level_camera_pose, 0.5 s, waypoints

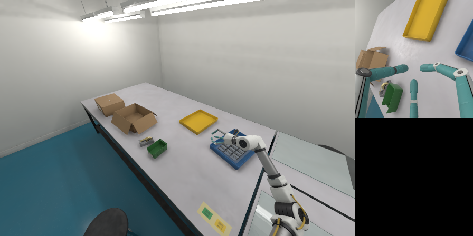R 287 671 695, -40 54 75, 25 84 -47, 28, tips 0 -20 200, 18 10 200, -18 10 199. Base. Head -45 35. Camera 942, 0 58 82, 100 0 0
R572668424460554575525584453028t500500500i500500500m500500500 B500500500 E500500

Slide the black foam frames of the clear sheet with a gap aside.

R572668424461553575525585453027 B414565454
